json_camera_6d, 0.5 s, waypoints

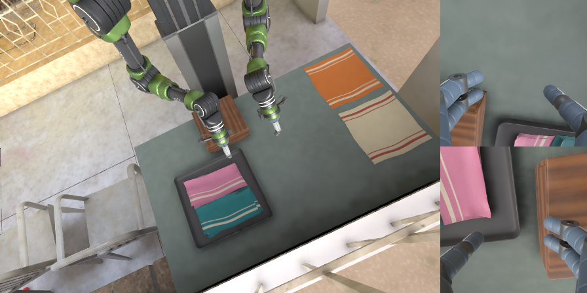R 23 0 1063, 21 38 90, -34 -84 43, 72, tips 0 -45 146, 12 44 147, -12 44 146. L 209 -90 1057, 21 38 90, 46 77 -43, 72, tips 0 45 146, 12 -44 147, -12 -44 147. Base. Camera 1081, -20 -38 -90
{"right": {"position": [0.023, 0.000, 1.063], "rotation": [-0.918, 0.394, 0.049, -0.337, -0.839, 0.427], "gripper": 0.072, "thumb": [0.000, -0.045, 0.146], "index": [0.012, 0.044, 0.147], "middle": [-0.012, 0.044, 0.146]}, "left": {"position": [0.209, -0.090, 1.057], "rotation": [0.861, -0.508, 0.016, 0.464, 0.774, -0.432], "gripper": 0.072, "thumb": [0.000, 0.045, 0.146], "index": [0.012, -0.044, 0.147], "middle": [-0.012, -0.044, 0.147]}, "base": [0.000, 0.000, 0.000]}

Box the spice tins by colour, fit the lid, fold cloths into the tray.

{"right": {"position": [0.023, 0.000, 1.062], "rotation": [-0.918, 0.393, 0.049, -0.337, -0.839, 0.427], "gripper": 0.072, "thumb": [0.000, -0.045, 0.146], "index": [0.012, 0.044, 0.147], "middle": [-0.012, 0.044, 0.146]}, "left": {"position": [0.209, -0.090, 1.057], "rotation": [0.862, -0.507, 0.017, 0.464, 0.774, -0.432], "gripper": 0.072, "thumb": [0.000, 0.045, 0.146], "index": [0.012, -0.044, 0.147], "middle": [-0.012, -0.044, 0.147]}, "base": [-0.012, 0.152, 0.002]}
